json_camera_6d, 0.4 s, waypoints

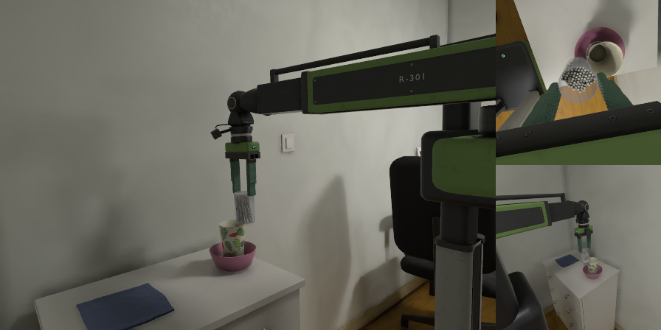R -12 76 965, 4 99 10, -62 -5 78, 61. Camera 426, -4 -99 -10
{"arm": {"position": [-0.012, 0.076, 0.965], "rotation": [-0.781, 0.094, -0.618, -0.623, -0.048, 0.781], "gripper": 0.061}}

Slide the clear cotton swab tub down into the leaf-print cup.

{"arm": {"position": [-0.054, 0.073, 1.013], "rotation": [-0.781, 0.094, -0.617, -0.623, -0.053, 0.780], "gripper": 0.056}}
